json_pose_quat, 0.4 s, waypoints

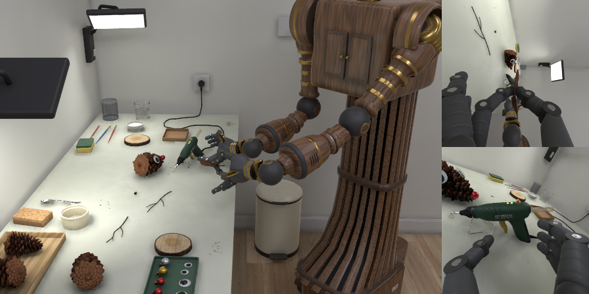R 427 -443 57, 18 -94 -28, -84 -29 46, 76, tips 0 -47 144, 23 46 146, 0 46 147, -23 46 147. L 640 -134 162, 4 -98 -22, -11 -22 97, 0, tips 0 8 144, 23 -86 142, 0 -6 147, -23 -86 142. Camera 1637 986 860, -62 -68 -39, -74 67 0
{"right": {"position": [0.427, -0.443, 0.057], "rotation": [0.486, 0.721, -0.342, 0.355], "gripper": 0.076, "thumb": [0.000, -0.047, 0.144], "index": [0.023, 0.046, 0.146], "middle": [0.000, 0.046, 0.147], "ring": [-0.023, 0.046, 0.147]}, "left": {"position": [0.640, -0.134, 0.162], "rotation": [0.624, 0.779, -0.030, 0.048], "gripper": 0.000, "thumb": [0.000, 0.008, 0.144], "index": [0.023, -0.086, 0.142], "middle": [0.000, -0.006, 0.147], "ring": [-0.023, -0.086, 0.142]}}

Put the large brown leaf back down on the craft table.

{"right": {"position": [0.426, -0.434, 0.061], "rotation": [0.488, 0.719, -0.346, 0.353], "gripper": 0.075}, "left": {"position": [0.640, -0.133, 0.162], "thumb": [0.000, 0.004, 0.142], "index": [0.023, -0.085, 0.142], "middle": [0.000, 0.002, 0.142], "ring": [-0.023, -0.085, 0.142]}}
